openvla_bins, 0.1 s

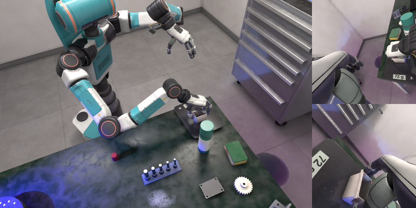R 213 47 1060, 24 80 55, 95 -31 4, 63, tips 14 7 123, 24 84 123, 7 86 123, -8 29 65, -17 31 56. L 114 -233 1012, 9 64 76, -91 -26 33, 93, tips 15 10 122, 21 -103 119, 4 -105 123, -13 -106 119, -28 -102 98. Camera 1660, -9 -64 -76

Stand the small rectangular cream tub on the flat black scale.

127 124 123 128 129 130 221 128 126 128 128 131 127 128 131 127 128 127 131 128 127 129 128 128 128 128 128 128 255 128 128 128 128 128 128 128 128 128 128 128 128 128 128 128
